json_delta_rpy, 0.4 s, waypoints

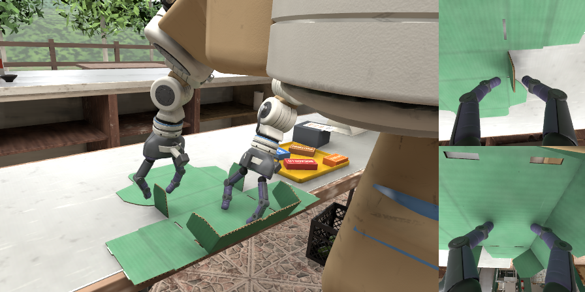R 425 -28 819, 0 43 -90, -100 0 0, 66, tips 0 -41 146, 0 42 146. L 551 104 857, 20 5 -98, 0 100 5, 37, tips 0 26 146, 0 -28 146. Base. Camera -18 402 1183, 73 -60 -32, -63 -78 4

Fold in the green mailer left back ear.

{"right": {"position": {"x": -2.7, "y": -1.3, "z": -7.9}, "rotation": {"roll": -0.6, "pitch": -0.1, "yaw": 0.2}, "grip": 0.62, "thumb": {"thumb_x": 0.0, "thumb_y": -2.0, "thumb_z": -0.1}, "index": {"index_x": 0.0, "index_y": 10.5, "index_z": 0.7}}, "left": {"position": {"x": 0.8, "y": -0.3, "z": 0.3}, "rotation": {"roll": 0.0, "pitch": -0.1, "yaw": 0.1}, "grip": 0.18, "thumb": {"thumb_x": 0.0, "thumb_y": -8.2, "thumb_z": 0.0}, "index": {"index_x": 0.0, "index_y": 7.9, "index_z": 0.0}}, "base": {"forward": -0.2, "left": 0.1, "turn_left": 0.0}}
